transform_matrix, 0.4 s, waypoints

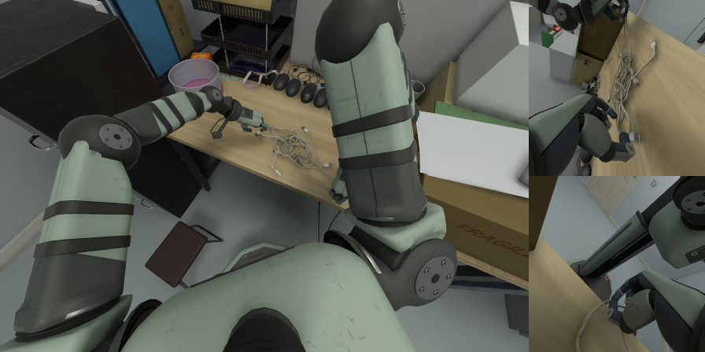R 231 -297 785, -1 1 -100, -70 72 1, 0, tips 14 33 91, 16 43 92, 6 38 53, -8 36 47. L 551 -145 794, 22 -22 -95, 39 91 -12, 17, tips 14 -19 90, 14 -60 91, 5 -36 62, -8 -34 55. Camera 116 -23 1283, 45 -16 -88, -33 -94 0
right matrix: -0.716 -0.698 -0.010 0.231 -0.698 0.716 0.005 -0.297 0.003 0.011 -1.000 0.785; gripper: 0.000; thumb: 0.014 0.033 0.091; index: 0.016 0.043 0.092; middle: 0.006 0.038 0.053; ring: -0.008 0.036 0.047
left matrix: -0.894 0.389 0.222 0.551 0.343 0.914 -0.218 -0.145 -0.288 -0.119 -0.950 0.794; gripper: 0.017; thumb: 0.014 -0.019 0.090; index: 0.014 -0.060 0.091; middle: 0.005 -0.036 0.062; ring: -0.008 -0.034 0.055

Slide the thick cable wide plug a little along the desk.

right matrix: -0.716 -0.698 -0.009 0.231 -0.698 0.716 0.005 -0.297 0.003 0.010 -1.000 0.785; thumb: 0.017 0.051 0.080; index: 0.020 0.028 0.080; middle: 0.006 0.037 0.054; ring: -0.008 0.035 0.047
left matrix: -0.984 0.118 0.136 0.530 0.093 0.980 -0.178 -0.153 -0.154 -0.162 -0.975 0.806; gripper: 0.016; index: 0.014 -0.060 0.092; middle: 0.005 -0.036 0.061
